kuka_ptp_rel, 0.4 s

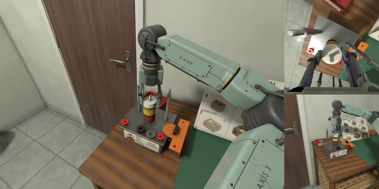R joints 33 108 -71 100 -68 105 55, 659 166 199, 0 0 -100, 31 -95 0, 53. Torso joints 618. Base. Head 22 35. Camera 238 32 544, 76 30 -58, 37 -93 0

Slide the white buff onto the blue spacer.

PTP_REL {A1 -0.18, A2 -0.19, A3 -0.45, A4 -0.12, A5 0.03, A6 0.01, A7 -0.07}
GRIP(67.6)
